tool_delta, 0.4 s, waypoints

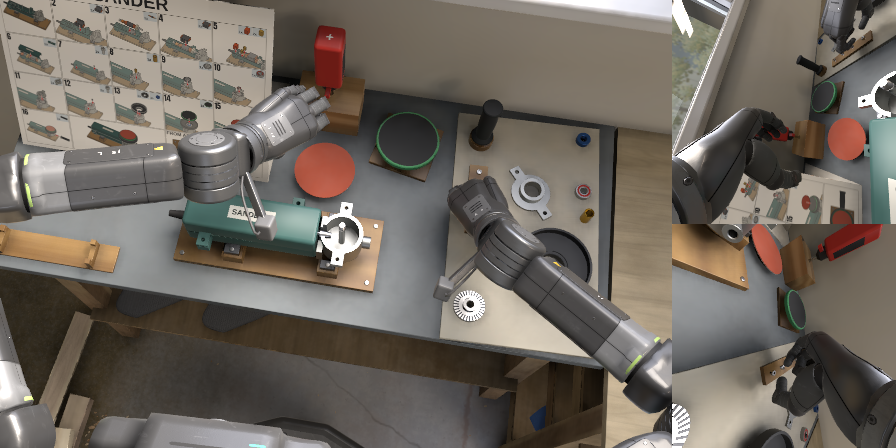R 231 1106 440, 36 91 23, -53 0 85, 8, tips 17 30 107, 18 63 108, 6 43 74, -10 40 66, -22 39 60. L -61 967 519, -6 87 49, -87 20 -45, 64, tips 15 -7 124, 21 -86 125, 4 -87 125, -12 -87 122, -28 -88 109. Base. Camera 1143, 0 93 36, 100 0 0

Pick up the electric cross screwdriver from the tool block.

R500500500500500500501t500500500i500500500m500501501r500500499l500500500 L472453508516484546500t500501500i500500500m500500500r500500500l499498499 B500500500
